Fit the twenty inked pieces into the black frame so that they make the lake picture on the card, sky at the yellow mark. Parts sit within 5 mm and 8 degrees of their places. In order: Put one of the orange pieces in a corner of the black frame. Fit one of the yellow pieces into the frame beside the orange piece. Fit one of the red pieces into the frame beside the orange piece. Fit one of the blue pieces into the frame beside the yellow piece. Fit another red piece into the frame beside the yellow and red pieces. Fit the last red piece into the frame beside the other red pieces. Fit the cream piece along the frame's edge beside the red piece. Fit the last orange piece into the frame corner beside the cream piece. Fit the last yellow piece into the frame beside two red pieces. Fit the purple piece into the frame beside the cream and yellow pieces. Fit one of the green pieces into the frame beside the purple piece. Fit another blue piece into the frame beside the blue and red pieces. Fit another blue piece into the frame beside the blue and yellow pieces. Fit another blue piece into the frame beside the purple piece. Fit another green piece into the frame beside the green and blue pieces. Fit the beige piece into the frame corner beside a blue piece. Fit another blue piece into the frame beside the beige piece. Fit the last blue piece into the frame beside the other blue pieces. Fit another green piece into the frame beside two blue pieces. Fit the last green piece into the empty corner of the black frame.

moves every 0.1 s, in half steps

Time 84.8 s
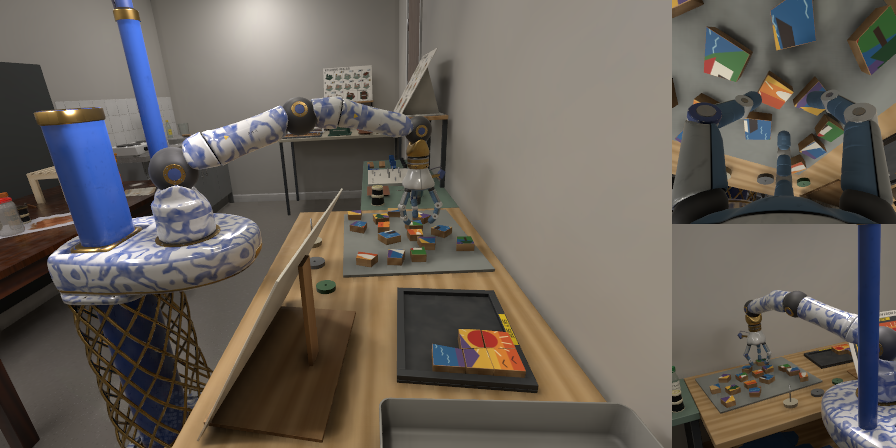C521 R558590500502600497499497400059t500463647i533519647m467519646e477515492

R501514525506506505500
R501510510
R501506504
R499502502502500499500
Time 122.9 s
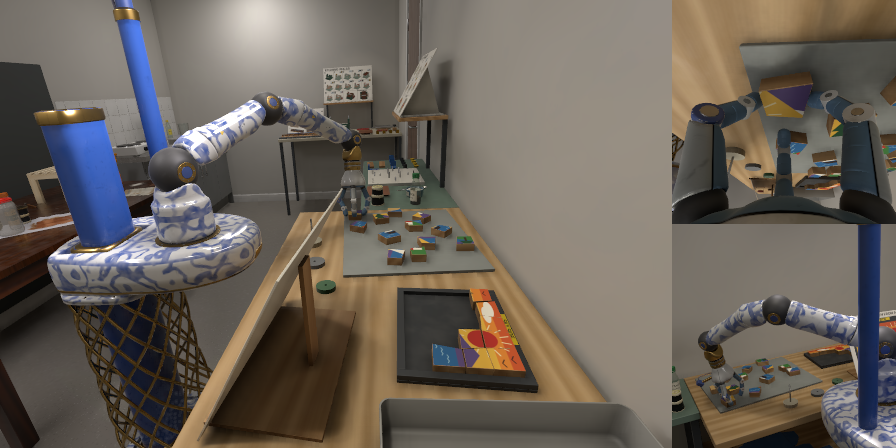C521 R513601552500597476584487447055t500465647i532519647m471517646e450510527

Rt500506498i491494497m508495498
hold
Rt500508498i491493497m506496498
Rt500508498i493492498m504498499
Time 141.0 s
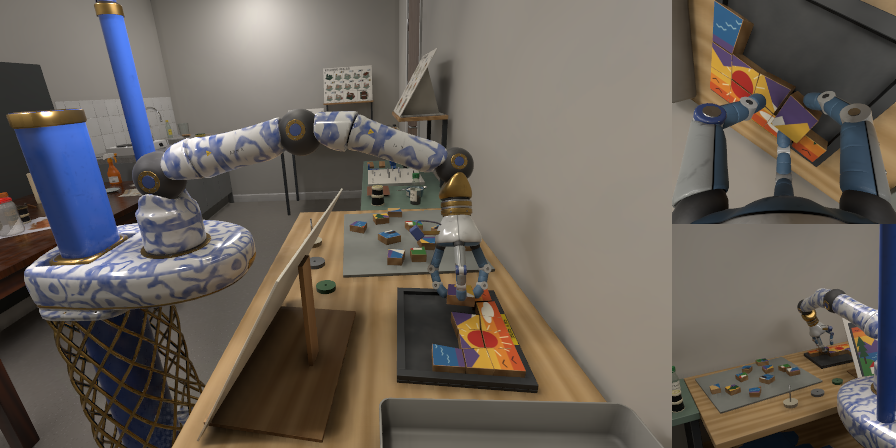C521 R558594402497589455525544586050t500468647i529517647m471517647e482520444

hold
Rm523497493
B500498500
Ri476496492 B500496500
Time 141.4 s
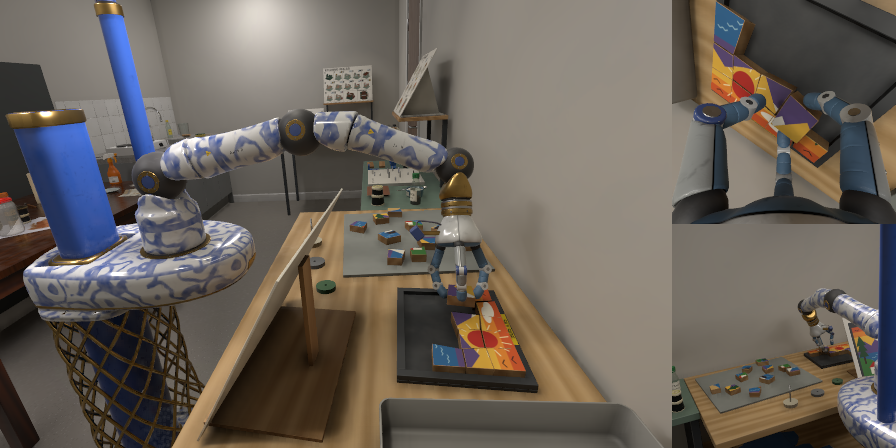C521 R558594401497589455525544586050t500468647i529517647m471517647e482520443

R499500498m523496492
Rm524496492
hold
hold
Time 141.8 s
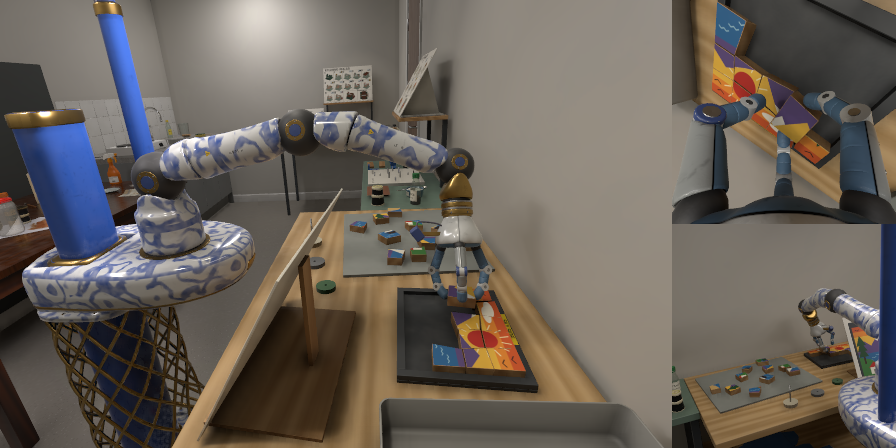C521 R557594400497589455525544586050t500468647i529517647m471516647e482520442

hold
Ri475495491
Rm525496492
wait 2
R500506500498500499500m525496491
R501512502495500497500
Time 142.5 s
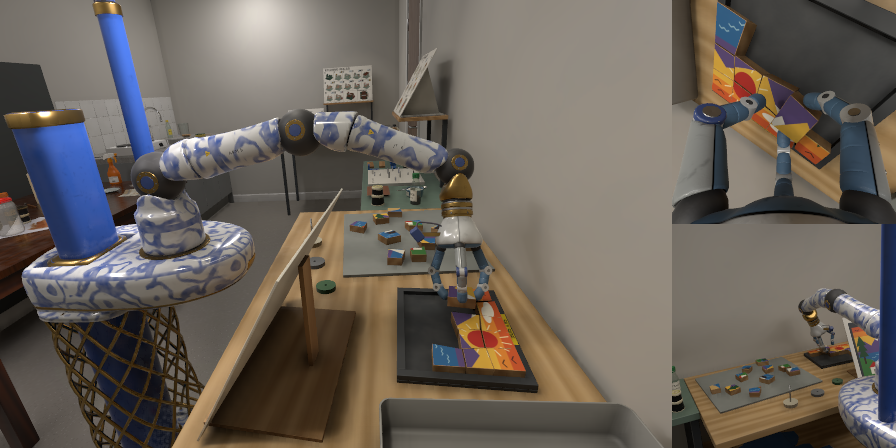C521 R558595400497589455525544586050t500468647i529517647m471516647e482520443

R501514502496502499500i474495491m526496491
R500514500
R503512497
R505504495i474495490
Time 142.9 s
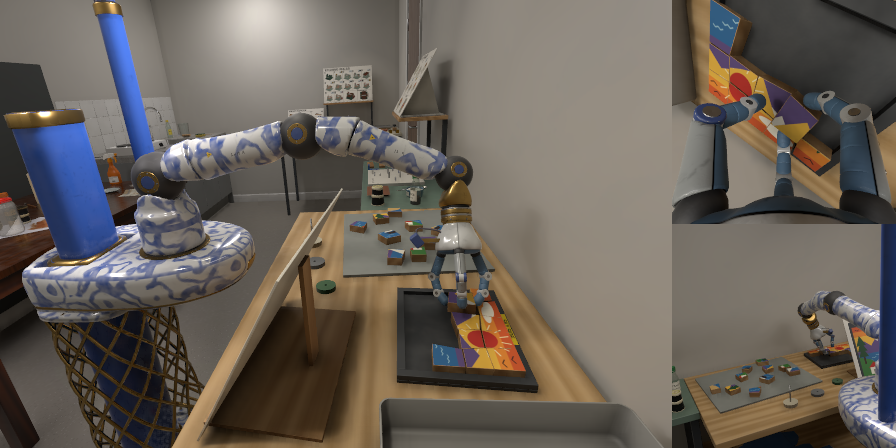C521 R558598400497588453526546585050t500468647i529517647m471516647e482523443

R507500494
R507502494498500499500i473495490
R502508499487500485500m527496491
R494512508477498471500i473494490
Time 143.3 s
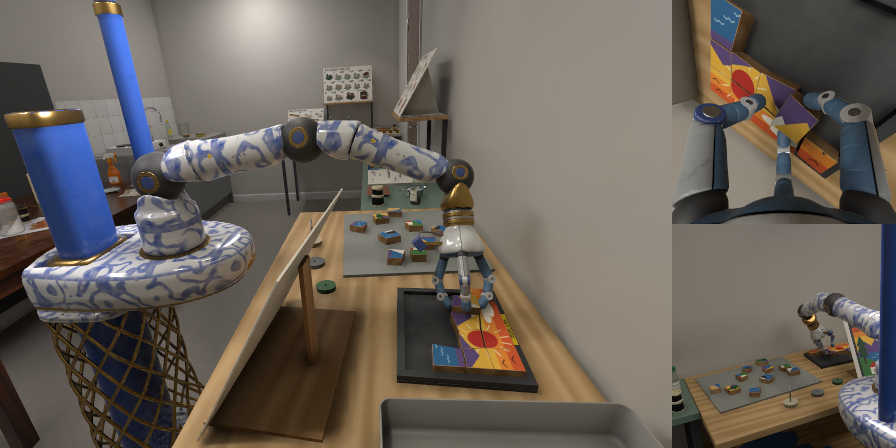C521 R559599399501586449529548583050t500468647i530516647m471516646e482521445

R488510510477498471500i472495490
R491508507484500480500t500497500i474496491m525498491
R496504501491500490500t500492500i479499492m520501493
R501502496t500493500i480500492m519502493
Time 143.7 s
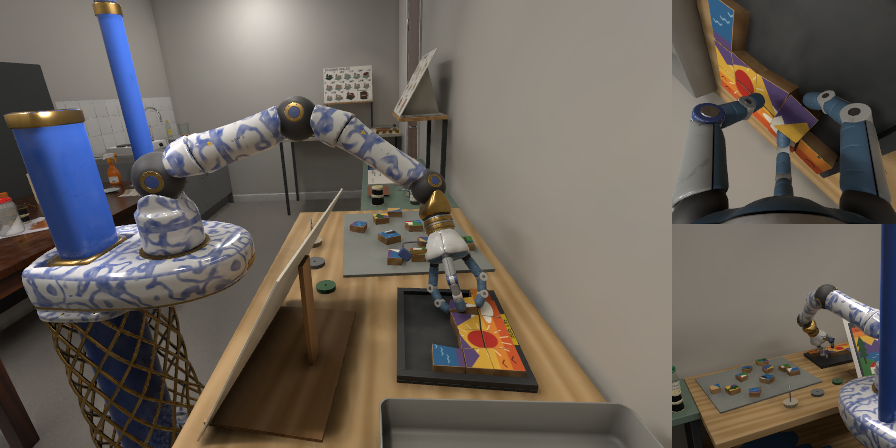C521 R558600400515578439536553577052t500465647i529516647m471516646e480513456

Rm518503493
Ri481500493
Ri482500494m517502495
Ri483500495m516503496
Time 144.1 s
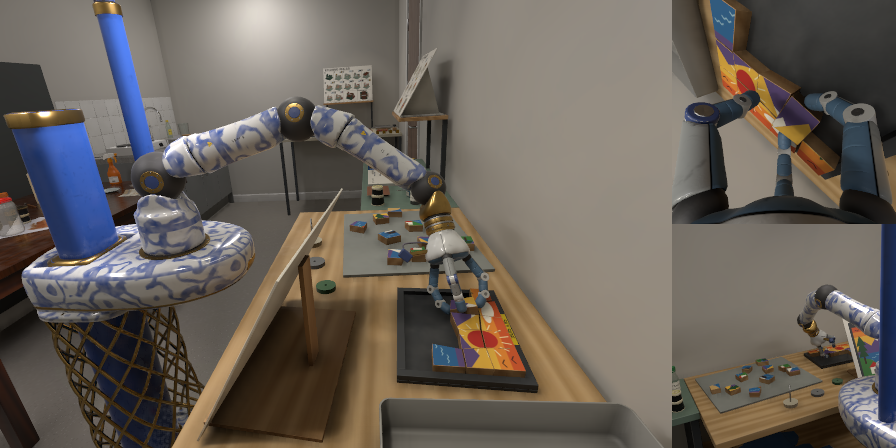C521 R558600399515578439536553576056t500461647i530518645m471518645e480514456

Ri484500495m515503496
Ri484500496m514503497
Ri485500496m513503497
R501496502i486500497m512504498
R501490502i487500497m511504498
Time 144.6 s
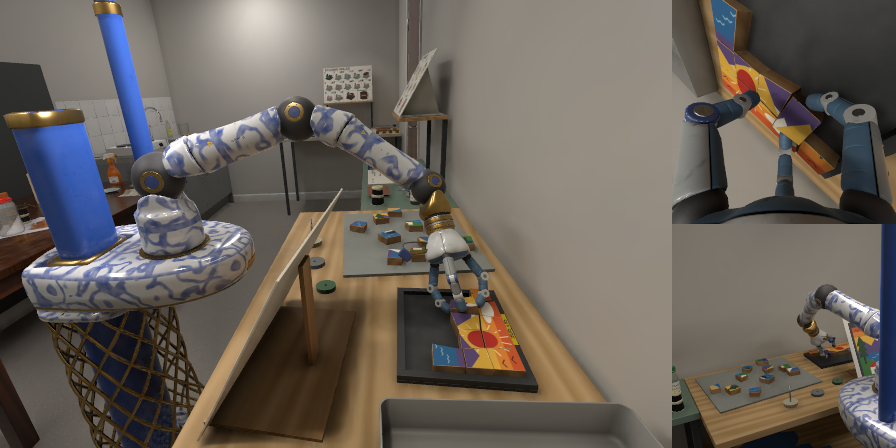C521 R558599400515578439536553576058t500461647i530520646m471520645e480514456

R500482500i488500497m511503498
R500476500t500499500i489500497m509502498
R500460500t500497500i492501498m507503499
R502446499i494501498m506502499
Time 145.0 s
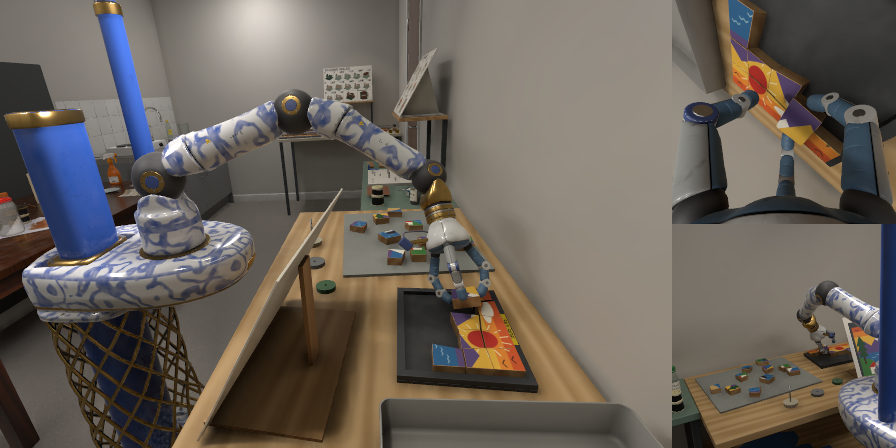C521 R558592400515578439536553577062t500459647i530521646m470525646e478510456

R499458498511496495500i495501499m505502499
R499482498523492491500i496500499m503499499
R496494495530488489500i497500499m502498499
R496496495534486488500i498500500m501497500
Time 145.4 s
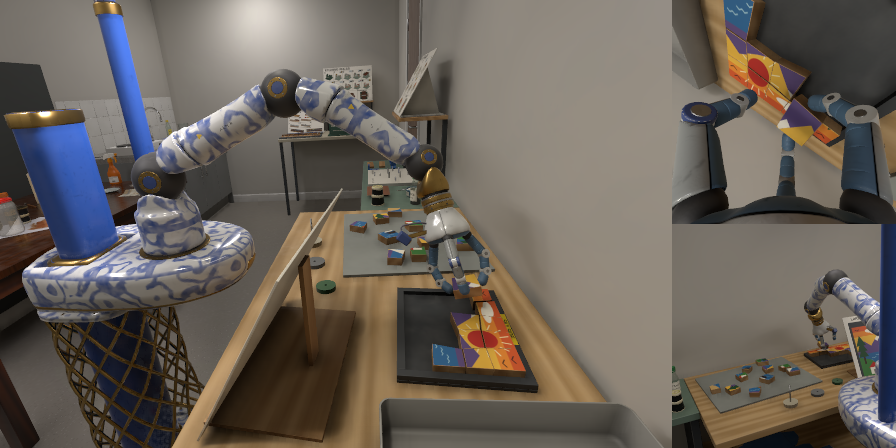C521 R558589399524586455533537587064t500458647i530522646m469525646e474500449

R496496495526490490500i499500500m501497500
R499500496515494494500i501500500m501499500
Ri501500500m500499500
Ri502499500m499499500
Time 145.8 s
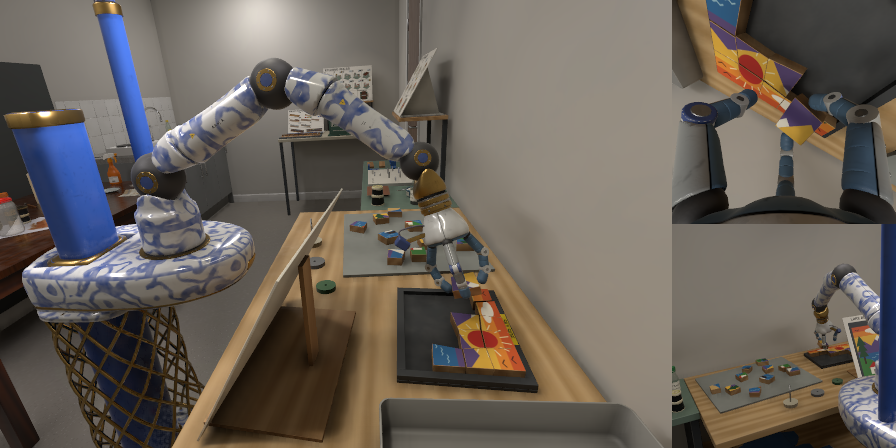C521 R558589399529589464531527591064t500458647i532522646m468523646e471495442

Ri503499500m498498500
Ri504499501m496498501
Ri504500501m496499501
Rm497500500
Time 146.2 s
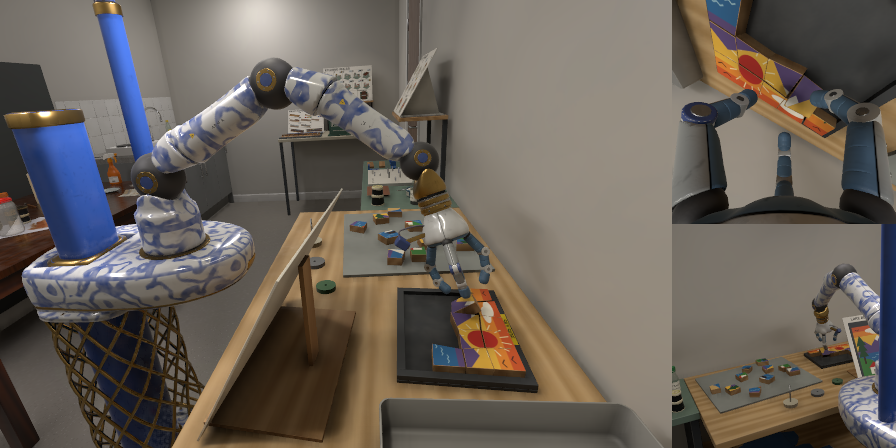C521 R558589399529589464531527591068t500458647i536521647m465521647e471495441

hold
hold
R499498498
R499496498499500498500
